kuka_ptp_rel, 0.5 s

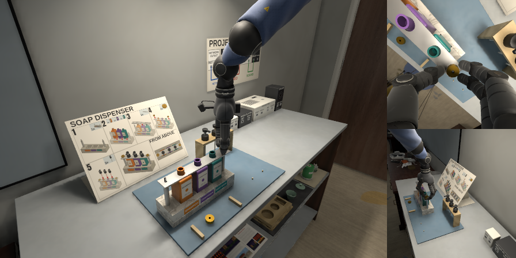R joints 144 -6 -137 110 -25 36 -119, 637 134 988, 0 0 -100, 79 -61 0, 26, tips 0 -25 176, 15 24 178, -15 24 178. Torso joints 583. Base. Camera 165 552 1341, 77 -48 -42, -54 -84 -3

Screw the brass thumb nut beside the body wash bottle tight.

PTP_REL {A1 -1.72, A2 1.68, A3 2.47, A4 -0.02, A5 -4.19, A6 -0.74, A7 -21.83}
GRIP(17.0)
SET_thumb({thumb_x 0.0, thumb_y 4.5, thumb_z 0.0})
SET_index({index_x 0.0, index_y -3.9, index_z 0.2})
SET_middle({middle_x 0.0, middle_y -4.3, middle_z 0.5})
